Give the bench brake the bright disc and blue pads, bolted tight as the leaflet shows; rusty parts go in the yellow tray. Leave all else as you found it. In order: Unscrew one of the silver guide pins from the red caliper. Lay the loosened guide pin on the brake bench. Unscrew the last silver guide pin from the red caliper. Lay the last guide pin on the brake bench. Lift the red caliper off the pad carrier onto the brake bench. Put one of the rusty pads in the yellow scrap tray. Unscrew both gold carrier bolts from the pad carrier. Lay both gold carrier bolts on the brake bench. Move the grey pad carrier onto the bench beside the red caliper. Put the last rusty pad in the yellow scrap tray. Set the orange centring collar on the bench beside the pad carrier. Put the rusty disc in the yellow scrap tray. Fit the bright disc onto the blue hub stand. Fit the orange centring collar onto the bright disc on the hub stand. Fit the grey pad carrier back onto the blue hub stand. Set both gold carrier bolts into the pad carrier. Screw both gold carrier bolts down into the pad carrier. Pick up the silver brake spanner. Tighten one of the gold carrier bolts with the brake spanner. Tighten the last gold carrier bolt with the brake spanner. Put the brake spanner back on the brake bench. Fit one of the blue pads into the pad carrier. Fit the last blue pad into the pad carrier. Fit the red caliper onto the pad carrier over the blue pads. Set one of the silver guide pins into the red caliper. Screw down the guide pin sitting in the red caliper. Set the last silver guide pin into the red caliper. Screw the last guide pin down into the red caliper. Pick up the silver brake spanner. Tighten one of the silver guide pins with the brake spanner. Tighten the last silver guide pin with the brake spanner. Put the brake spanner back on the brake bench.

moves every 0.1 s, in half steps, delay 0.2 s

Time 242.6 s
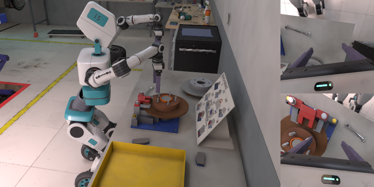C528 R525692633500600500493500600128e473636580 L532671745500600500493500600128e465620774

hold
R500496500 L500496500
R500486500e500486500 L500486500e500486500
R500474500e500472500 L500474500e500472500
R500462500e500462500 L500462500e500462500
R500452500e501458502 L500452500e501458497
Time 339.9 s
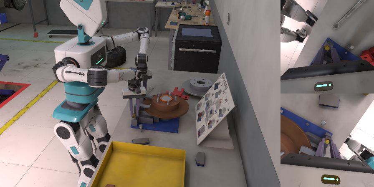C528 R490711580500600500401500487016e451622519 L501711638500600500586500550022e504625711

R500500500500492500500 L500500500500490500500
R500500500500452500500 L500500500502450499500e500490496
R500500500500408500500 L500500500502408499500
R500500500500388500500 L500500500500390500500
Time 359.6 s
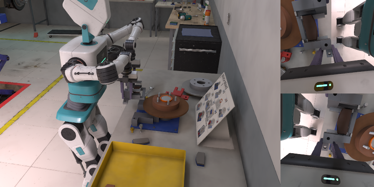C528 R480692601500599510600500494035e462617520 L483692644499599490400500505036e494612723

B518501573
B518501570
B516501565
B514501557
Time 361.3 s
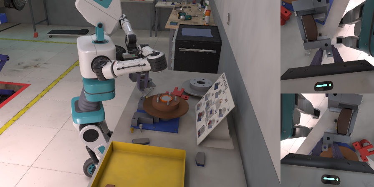C528 R502692633496599510594500534035e519617554 L487692674503599491406500466036e464612752

R518496566503524496500 L554498573499524498500
R522500565503526496500 L561502574499526498500
R525506562504526498500 L566508567499526498500
R529518548504526498500 L572518552500526500500e507516501
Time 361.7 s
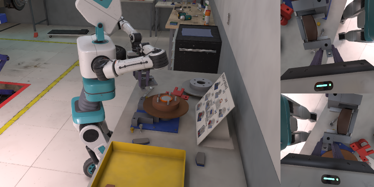C528 R504693644498599510598500520035e522616564 L495693686502599490402500479036e458617758

R533528539505528497500 L576528538501526497500e524516489
R537540526504528495500 L580540525501526497500e540522478
R540546519503528496500 L583548514499526498500e548526471
R542552514503526496500 L584552509499526498500
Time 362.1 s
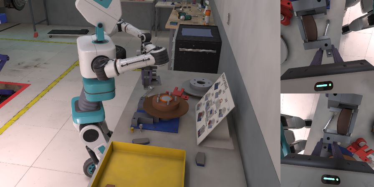C528 R510697655499599510600501499035e524618575 L511697698499599490400499501036e459622759

R543552513503526496500e504522520 L585552506501526497500
R543554513503526496500e504524520 L584554504501526497500
R542554514503526496500e504528520 L579554503501524497500
R531552511503518496500e503528519 L558552502501516497500
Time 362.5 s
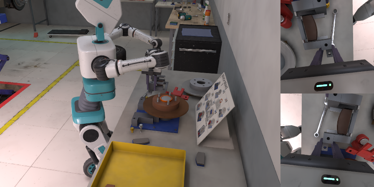C528 R519709658502599510598501478036e525624579 L529710701497599489403499522036e471629751

R518546504503510496500e502526517 L534548500501508497500
R505534502e501516511 L513534500
R500520500 L504520500
R500506500 L500508500501498497500
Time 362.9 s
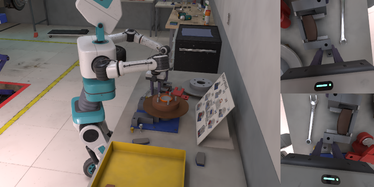C528 R526722661503599510593501464035e526630583 L542722701495599490407499536036e480637742

R497502499497502499516 L500504500500498500516
hold
hold
hold
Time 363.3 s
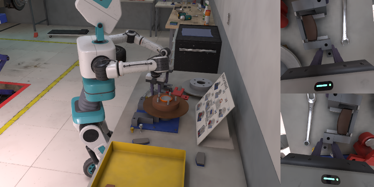C528 R526725661504599510593500464036e526632584 L542725701496599490407500537036e480639742

hold
hold
R502502499
hold
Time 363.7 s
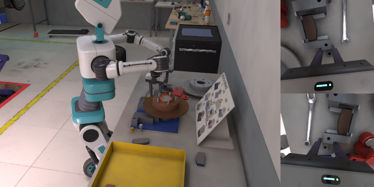C528 R526725661504599510593500463052e526632584 L542725701496599490407500537036e480639742

hold
hold
hold
L498478501
R500496500 L498454501
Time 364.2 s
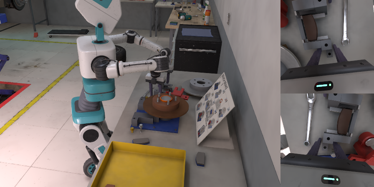C528 R526725661504599509593499463052e526632584 L542725701496599490407500536052e480639742

R500478500 L500432500
R500456500 L496426505
R500434500 L473450530
R505426504498500501504 L451484556500500500500
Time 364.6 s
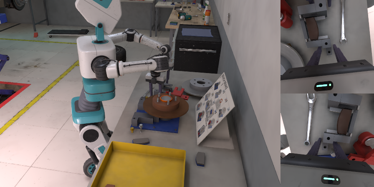C528 R526724661504599509593499463052e526631584 L542719701496599490407500536052e479635743

R530450527495500503500 L448500560
R558484548493500504508 L460500547
R572502557491498505500 L478502526
R572504557490498503500
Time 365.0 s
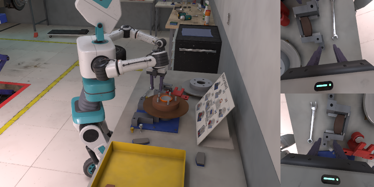C528 R529710663504600508593499463052e525625585 L534710710497599490407501536052e470631752

R554502545492500502500
R537504530496500500500
R521504514
R507502505499500498503
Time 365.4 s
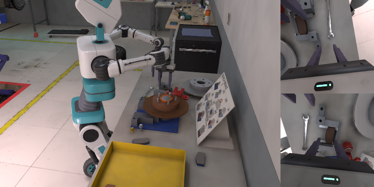C528 R543710675500600501593500464060e522630603 L531710714497599490407500536052e467631755

hold
hold
R502500499
hold
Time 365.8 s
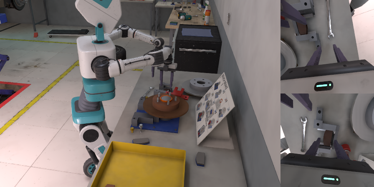C528 R546711677500600500593500464060e521632607 L531710714496599490407500536052e468631755

hold
hold
R500508500
R500520500503502501500
R500534500
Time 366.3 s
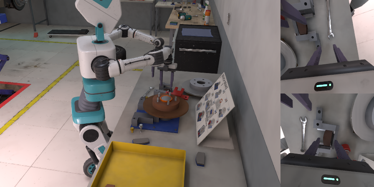C528 R546711676500600500593500464063e521632607 L531710714496599490407500536052e468631755

R500544500
R498548501
R500544500
R500526500
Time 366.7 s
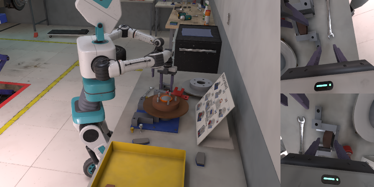C528 R546717676500600501593500463063e521635606 L531710714496599490407500536052e468631755

hold
R500500500
R500500500500500500460
R500500500500500500460
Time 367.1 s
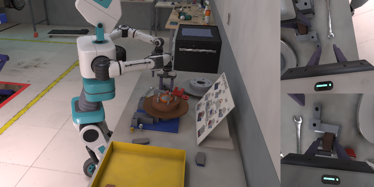C528 R546724676500600501593500463063e521639607 L531710714496599490407500536052e468631755

R500500500500500500460
R500500500500500500460
R500500500500500500490
R500500500500500500490
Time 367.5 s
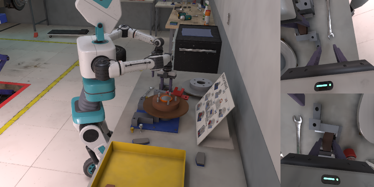C528 R546724676500600501593500463046e521639607 L531710714496599490407500536052e468631755

R500500500500500500490
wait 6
R493498504
R487492505
R489468504
R496442502 L500498500500504500507
R498430501 L505486497501518497500
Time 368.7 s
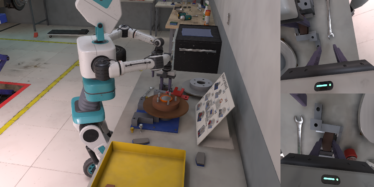C528 R545724677500600501593500463043e521638607 L531710714496599490407500536052e468631755

R494432497 L513470495503534494522e507482492
R463440479 L521452493505554493500e514472483
R431448458 L525440491508570493518
R417452447 L526436490508576493500
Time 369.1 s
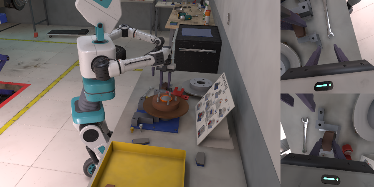C528 R543710677500600501593500463043e521631605 L532707713497600491412502548068e468630754

R419454451e502452444 L526440490508572493505
R436464462e498462462 L519456494507556496500
R456476474e496474477 L511472496504536498500
R479488486e499490489 L506486499502518499500
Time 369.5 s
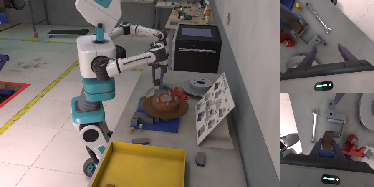C528 R529700668501600501593500463043e523620592 L537695711499600497444502583092e472624749

hold
hold
hold
B500500499
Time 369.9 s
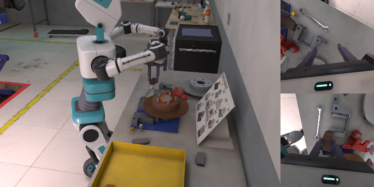C528 R521696664500600501593500463043e523617589 L540690711500600500465500594091e474622747

B498500493
B494500481
R499498498 L501500497 B490500466
R498498496 L500498496 B487501453
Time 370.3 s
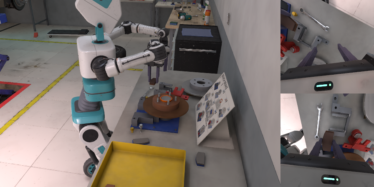C528 R521696662500600500592500462043e522617588 L540690709500600500466500594091e474622747

B485501443
B482501436
R499498498 L501500497 B480501430
B480501427
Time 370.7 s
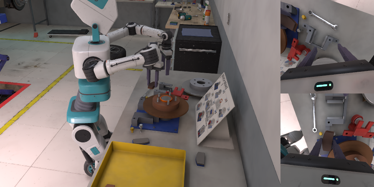C528 R519696648500600501587500451043e510617574 L544690692500600500478500598091e484622737

B480501427
L501500502 B481502430
B482502435
B485501444
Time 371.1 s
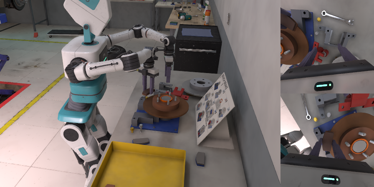C528 R510696622500600501572501431043e486617554 L545690659500600500503500600091e496622719

R500500500498500501500 B488500454
R501500502 L501500502 B491500467
B494500480
hold
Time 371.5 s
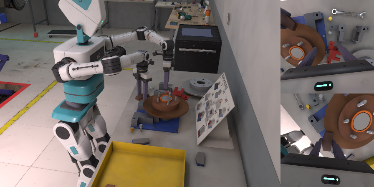C528 R501696607500600500560500420043e465617543 L541690637500600500519500598091e503622704

R501498502 L501500502
L501502502
hold
hold
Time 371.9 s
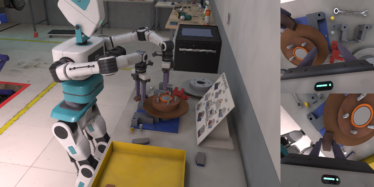C528 R499696605500600500558500419043e460617542 L540690635500600500521500598091e504622701

hold
hold
R493498474500494500500 L497496479
R485498442500488500500 L495492453
R475500409500482500500 L491488421
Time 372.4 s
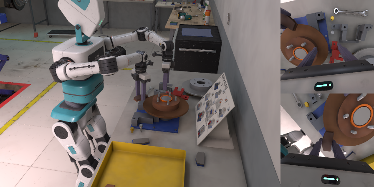C528 R499696606500600500558500419043e460617542 L540690635500600500521500598091e504622701

R470500387501476502500 L488484399
R468498374501474502500 L488482390500498500500
R467500372500474500500 L488484395
R466504375498474501500e415510423 L490488419
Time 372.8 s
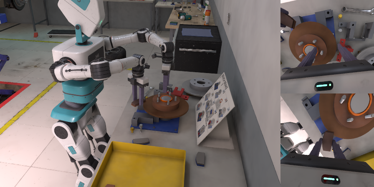C528 R495696588500600501569500427043e451618527 L539688620500600500521500598091e505622687

R467508377498474501500e414512435 L495492448
R469514380498474501500e414520442 L498496476
R468520379498474501500e417526452
R468526379500474500500e416528459
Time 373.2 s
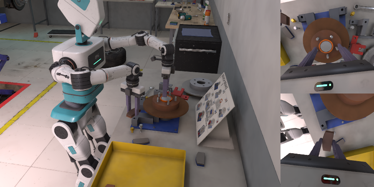C528 R487697560500600501582500442043e432621509 L537685602500600500520500598091e503622669

R471530379500474500500e424528469
R469534380500474500500e428528476
R469536380498472501500e436524483
R469536380498472501500e443522488
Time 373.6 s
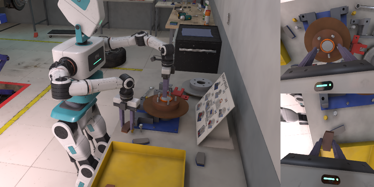C528 R481703533500600502591501459043e413628499 L536685601500600500520500598091e503622668

R472536390500476500500e452518492
R483546432500484500500
R496556477497494499500
R502558499
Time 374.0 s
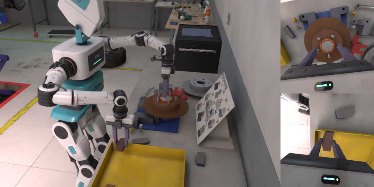C528 R475710510499600502597501476043e401633496 L537685601500600500520500598091e503622668

R502554504
R500542500
R500526500
R501510502
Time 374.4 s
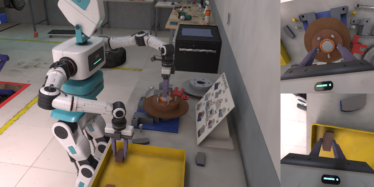C528 R473724504499600501598501480043e402636496 L537685601500600500520500598091e503622668

R501502502500500500510
R500500500500500500509
hold
hold
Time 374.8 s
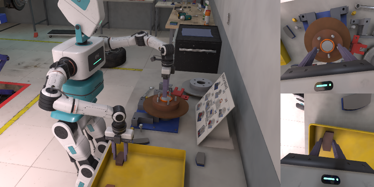C528 R473727505500600501598501480043e402637496 L537685601500600500520500598091e503622668

hold
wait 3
R500488500 L502516499
R500474500 L502534499500498500500
R500456500 L502548499
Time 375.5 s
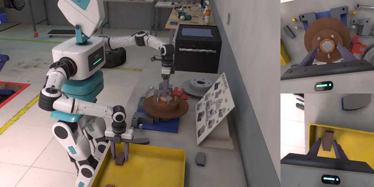C528 R473727504500600501598501480052e402637496 L537685601500600500520500598091e503622668

R500442500 L503550501
R498434501 L500534500
R498438501
R500462500 L500500500
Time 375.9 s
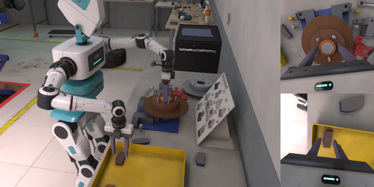C528 R473718504500600501598500480052e400635496 L537694601500600500519500598091e503626668

hold
hold
L500500500500500500460
L500500500500500500460
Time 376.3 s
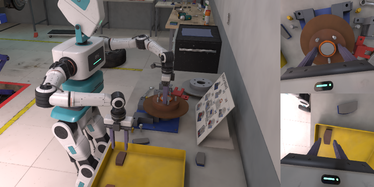C528 R473710504500600501598500480052e399633496 L537695601500600500519500598091e504627668

L500500500500500500460
hold
L500500500500500500460
L500500500500500500490
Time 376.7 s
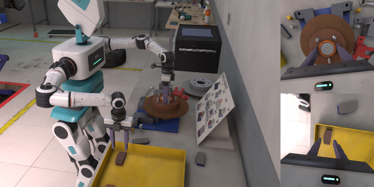C528 R473710504500600501598501480052e399633496 L537695601500600500519500598074e504627668

L500500500500500500490
L500500500500500500490
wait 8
L500486500
L500470500
L500452500
L502444508500498500500
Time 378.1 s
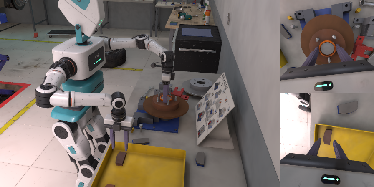C528 R473710504500600501598501480052e399633496 L537694601500600500519500598074e504626668

L515456553500492500500
L531474604500484500500e512480594
L540484628500478500500e509482609
L539484629501478502500
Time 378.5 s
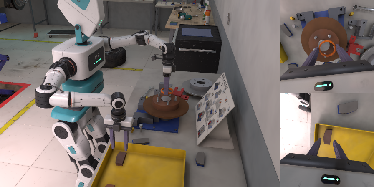C528 R473710504500600501598501480052e399633496 L539684608501600500515500599074e504621672

L537484626501478502500
L538482625503478501500
L539482627503478501500
L538484628500480500500
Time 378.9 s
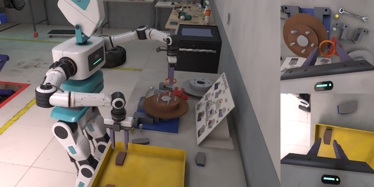C528 R473710504500600501598501480052e399633496 L547681633500600499500501600074e504619695

L537486626500480500500
L538490623502478499500
L533506614502478499500e483502548
L526526606502478499500
